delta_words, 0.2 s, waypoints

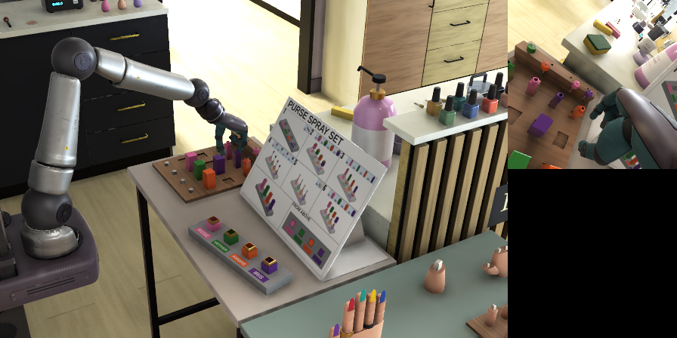R -59 914 1639, -1 100 0, 89 1 46, 24, tips 15 20 124, 15 73 125, 6 43 74, -10 40 66, -21 40 59. Base. Camera 1033, 0 51 86, 100 -1 0

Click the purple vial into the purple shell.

R right 10 down 7 away 63 cw 3 close 1t500500500i500500500m500500500r500500500l500499500 B500500500
